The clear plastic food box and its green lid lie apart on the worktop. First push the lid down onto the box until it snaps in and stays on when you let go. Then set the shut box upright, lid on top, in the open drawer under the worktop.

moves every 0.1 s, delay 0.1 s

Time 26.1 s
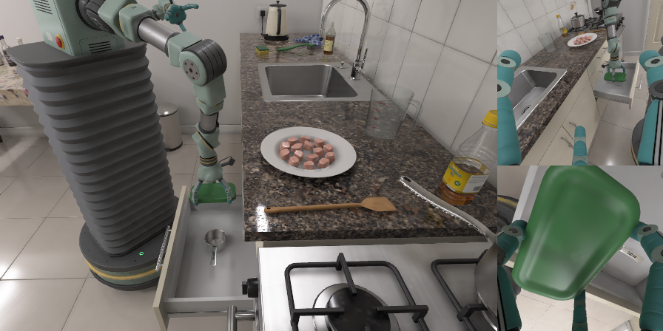C536 R464680454502600499505499400124t500428647i559533648m440534647e468554435 L429556609550516415419476447142t500582647i571459647m429459647e340578637

R497554499e482552513
R498546499e482545511
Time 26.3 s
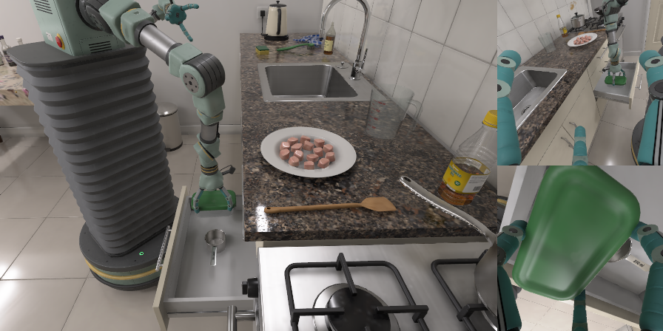C536 R464690454502600500505499400124t500428647i559533648m440534647e466563437 L429556608550516415419476447142t500582647i571459647m429459647e340578637

R498535499e485535510
R499525500e489526508
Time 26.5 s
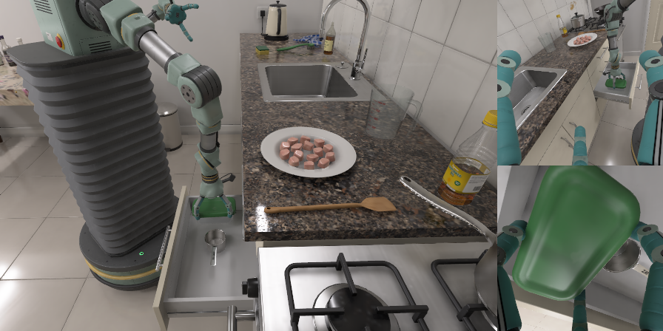C536 R464698454502600500505499400124t500428647i559533648m440534647e463571439 L429556608550516415418476447142t500582647i571459647m429459647e340578637

R499514500t500513502m515488502
hold
